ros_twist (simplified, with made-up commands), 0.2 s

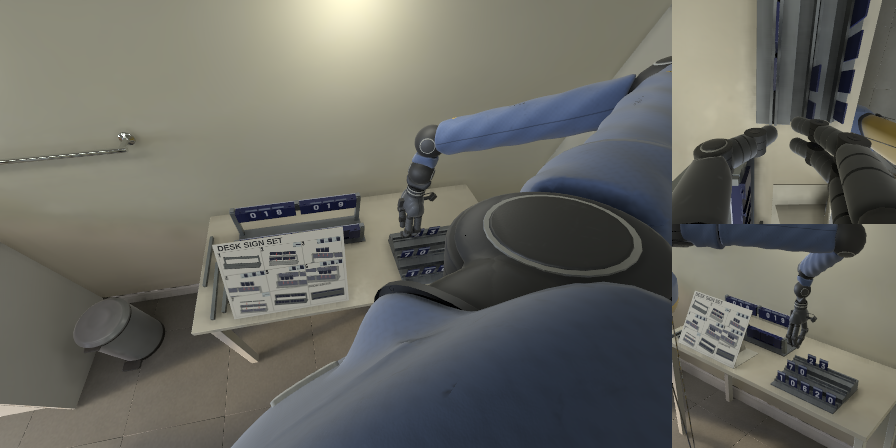R 392 -648 161, -5 4 -100, -86 51 6, 16, tips 0 -20 176, 15 18 178, -15 19 178. Base. Head -41 52. Camera 110 -60 954, 47 -40 -79, -65 -76 0

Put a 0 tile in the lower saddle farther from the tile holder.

twist: {linear: {x: -0.191, y: -0.069, z: -0.089}, angular: {x: 0.00, y: 0.00, z: 0.00}}
gripper: {position: 0.016}
thumb: {thumb_x: 0.000, thumb_y: 0.000, thumb_z: 0.000}
index: {index_x: 0.000, index_y: 0.000, index_z: 0.000}
middle: {middle_x: 0.000, middle_y: 0.000, middle_z: 0.000}
cmd_vel: {linear: {x: 0.000, y: 0.000}, angular: {z: 0.00}}
head: {pan: 0.00, tilt: 0.00}
